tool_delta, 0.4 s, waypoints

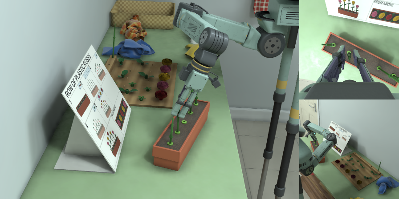R 111 646 1241, -38 93 -3, -10 -1 99, 22. Base. Camera 806, 1 44 90, 100 -3 0

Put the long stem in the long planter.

R505500488 B500500500
